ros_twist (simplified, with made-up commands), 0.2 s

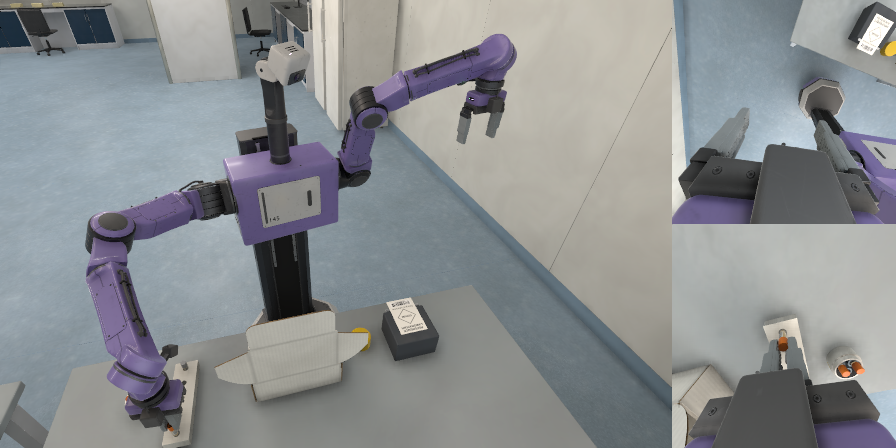R 573 -430 70, 0 0 -100, -27 -96 0, 13. L 333 499 473, 0 0 -100, 0 -100 0, 94. Base. Camera 1037 -238 867, -73 32 -60, 40 92 0

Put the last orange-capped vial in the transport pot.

right_twist: {linear: {x: -0.058, y: -0.035, z: 0.142}, angular: {x: 0.00, y: 0.00, z: 0.00}}
right_gripper: {position: 0.009}
left_twist: {linear: {x: 0.000, y: 0.000, z: 0.000}, angular: {x: 0.00, y: 0.00, z: 0.00}}
left_gripper: {position: 0.094}
cmd_vel: {linear: {x: 0.000, y: 0.000}, angular: {z: 0.00}}
